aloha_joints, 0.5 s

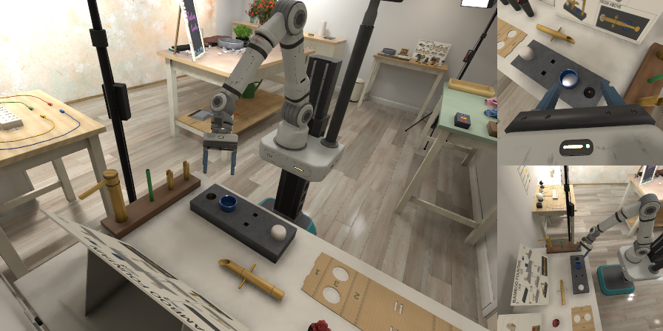R joints 15 18 125 78 34 61, 578 -9 145, 54 43 -73, 62 -79 0, 78. Torso joints 488. Base. Camera 1109 433 647, -70 -44 -56, -58 81 10
[0.255, 0.307, 2.181, 1.361, 0.595, 1.060, 0.71, 0.488, 0.000, 0.000, 0.000]

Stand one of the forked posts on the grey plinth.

[0.525, 0.348, 2.064, 1.128, 0.786, 1.084, 0.71, 0.488, 0.000, 0.000, 0.000]
